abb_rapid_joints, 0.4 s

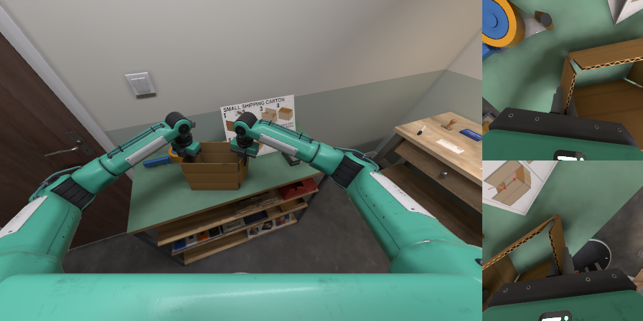R joints 66 15 -72 84 65 -97 86, 614 -13 137, 0 1 -100, -37 -93 -1, 3. L joints 58 38 -60 94 65 -100 26, 617 225 137, 0 0 -100, -36 -93 0, 3. Torso joints 750. Base. Head 0 48. Camera 136 1 689, 67 0 -75, 0 -100 0
T_ROB_R: MoveAbsJ [65.7,15.3,-71.9,84.4,65.3,-97.4,85.5], vmax, fine, tool0;
T_ROB_R: g_MoveTo 2.6;
T_ROB_L: MoveAbsJ [57.6,38.0,-60.0,94.2,65.4,-99.5,26.3], vmax, fine, tool0;
T_ROB_L: g_MoveTo 2.6;
Set_torso [749.9];
Set_base [0.0,0.0,0.0];
Set_head [0.0,48.0];

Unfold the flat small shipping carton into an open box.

T_ROB_R: MoveAbsJ [68.4,15.9,-75.2,84.6,68.3,-96.0,62.6], vmax, fine, tool0;
T_ROB_R: g_MoveTo 0.4;
T_ROB_L: MoveAbsJ [56.2,37.8,-57.4,94.6,64.5,-100.9,50.6], vmax, fine, tool0;
T_ROB_L: g_MoveTo 0.4;
Set_base [0.0,-0.1,0.0];
